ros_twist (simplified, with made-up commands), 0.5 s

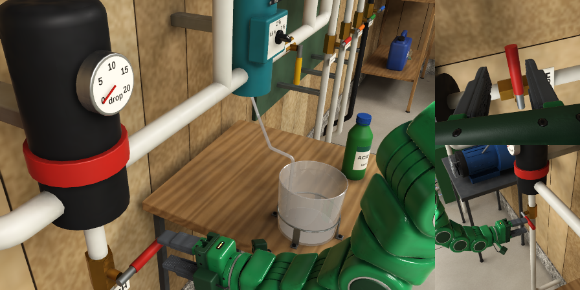R 407 717 164, 70 70 -13, -9 -9 -99, 46. Camera -129 776 691, 83 -22 -51, -26 -97 1

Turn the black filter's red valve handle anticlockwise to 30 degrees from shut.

twist: {linear: {x: 0.063, y: 0.064, z: -0.023}, angular: {x: 0.17, y: -0.16, z: -0.01}}
gripper: {position: 0.040}
